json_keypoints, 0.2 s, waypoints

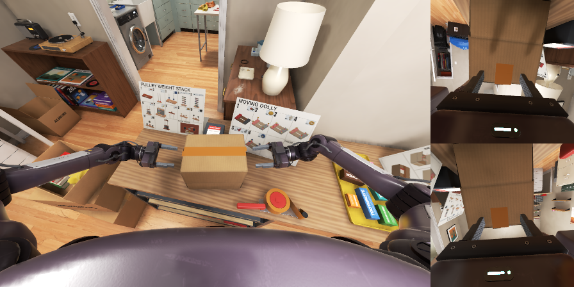R 462 -189 184, 0 98 -20, -100 0 0, 80. L 462 192 185, 0 -98 -21, 100 0 -1, 79. Base. Head 0 54. Camera 127 0 752, 58 0 -81, 0 -100 0
{"right": {"points": [461.7, -306.3, 208.3, 512.0, -188.9, 183.7, 412.0, -188.6, 184.0]}, "left": {"points": [461.8, 309.3, 209.4, 511.5, 192.0, 184.1, 412.0, 191.8, 185.0]}, "base": [0.0, 0.0, 0.000], "head": [0.002, 0.944]}

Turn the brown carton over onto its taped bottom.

{"right": {"points": [468.1, -312.5, 167.2, 518.4, -195.2, 142.8, 418.5, -194.8, 143.0]}, "left": {"points": [467.7, 318.4, 168.6, 517.7, 201.1, 143.6, 418.2, 200.9, 143.8]}, "head": [-0.001, 0.943]}
